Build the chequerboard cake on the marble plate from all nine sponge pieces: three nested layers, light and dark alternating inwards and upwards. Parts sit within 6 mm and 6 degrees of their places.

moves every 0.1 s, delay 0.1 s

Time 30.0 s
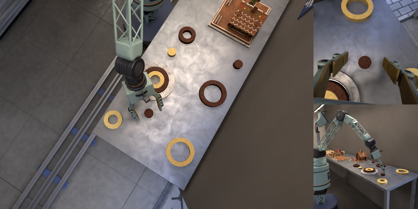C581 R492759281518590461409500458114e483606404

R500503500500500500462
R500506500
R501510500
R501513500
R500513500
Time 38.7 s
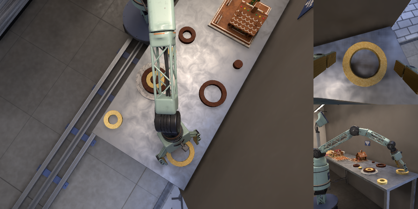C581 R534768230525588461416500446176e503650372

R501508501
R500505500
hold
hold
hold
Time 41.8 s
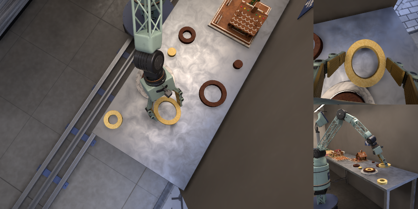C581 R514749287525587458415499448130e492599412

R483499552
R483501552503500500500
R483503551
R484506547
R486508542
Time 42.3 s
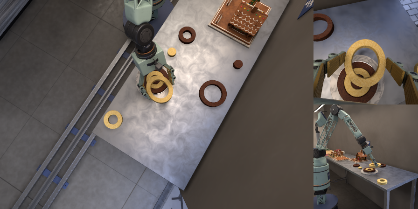C581 R505750314524587458414499449130e487587428

R489510534
R492511527
R496512516
R498510507
R499506503
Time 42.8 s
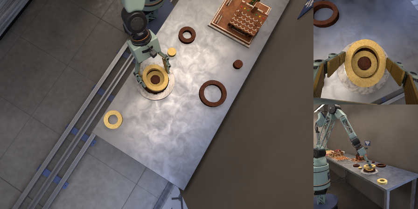C581 R501755326525588459414500448130e484585431

R500503501502500501500
hold
hold
R500503500
R500507500
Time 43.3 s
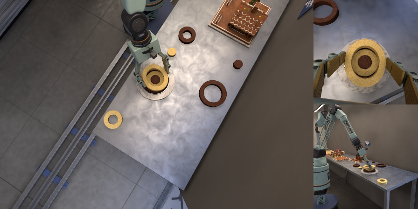C581 R501756327524589461414500448130e485586430

R500509500
R500507500
R500505500499500500500
R500503500
hold
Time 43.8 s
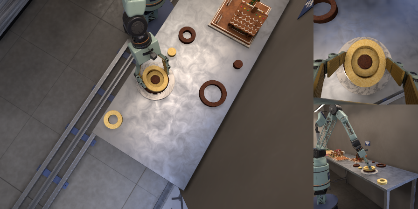C581 R501759327524589460414500448130e485588427

R500500500
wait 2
R500500500500500500534
R500499500
hold
R500498500
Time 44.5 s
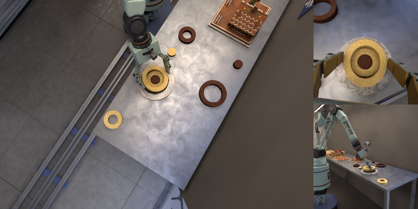C581 R501759327524588460414500448154e485587428

R501494501
R503489504
R509483513500499500500
R516479523501497500500
R523480535501494501500
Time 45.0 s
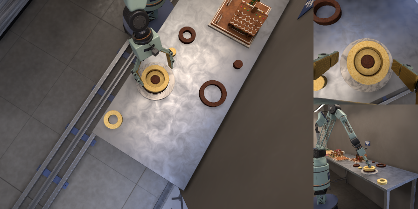C581 R504752332525588460416500446164e487582436

R528487542502490501500
R531493545502487501500
R531498546503486501500
R532501547503485501500
R532503547503484501500
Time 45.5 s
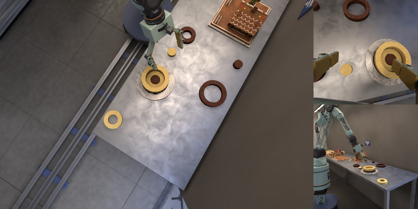C581 R520748356529590468429497430164e493575450

R532506547504484501500
R531507546504484501500
R531510546504485501500
R531511546503486500500
R529513543503488500500
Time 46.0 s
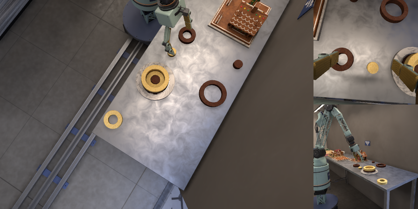C581 R537752380533592479450497413164e500572458

R526514538503491500500
R522514530503494499500
R516514523
R509512514
R504510507
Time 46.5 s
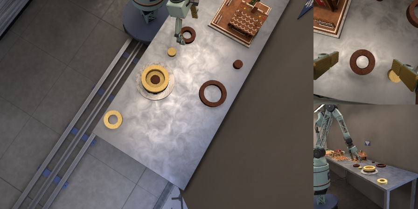C581 R547758395534593483458499409164e506573457

hold
R500503501
hold
hold
R500503500500500500462
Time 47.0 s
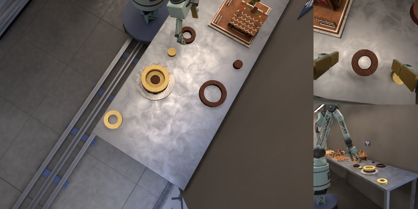C581 R547760395535593484458500409164e506574455

R500506500
R500511501
R500513501
R500512500
R500510500
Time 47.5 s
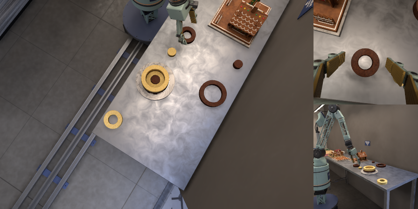C581 R547765396535593484459500409126e508577449

R500507500
R500504500
hold
hold
hold
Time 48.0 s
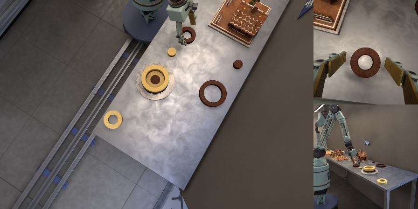C581 R547767396535593484458500409126e508578447

R500500500500500500464
hold
hold
hold
hold
hold
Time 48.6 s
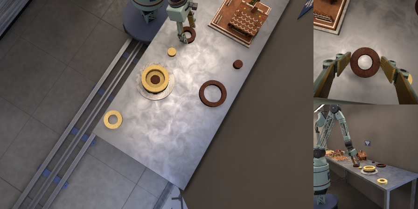C581 R547767396535593484458500409096e508578447

hold
hold
hold
R499494498500500500496
R498487496
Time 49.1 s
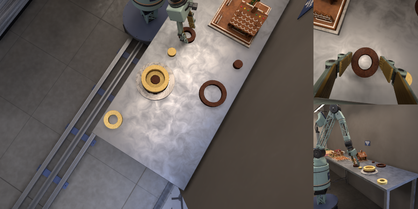C581 R547767396534593484458500409091e508577448

R493480490500501500500
R488475482500503500500
R481473473500506500500
R477474463500508500500
R473478457500511500500
